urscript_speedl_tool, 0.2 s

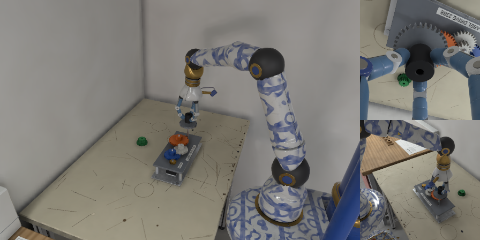R 58 600 1017, -4 100 2, -48 0 -88, 27, tips 0 -22 147, 19 11 146, -18 10 147. Base. Camera 785, 2 52 85, 100 -4 0

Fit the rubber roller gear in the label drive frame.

speedl(in_tool([0.000, 0.003, 0.023, 0.00, 0.00, 0.00]), a=5)
rq_move(233)
set_thumb([0.000, 0.000, 0.000])
set_index([0.000, 0.000, 0.000])
set_middle([0.000, 0.000, 0.000])
set_base([0.000, 0.000, 0.00])
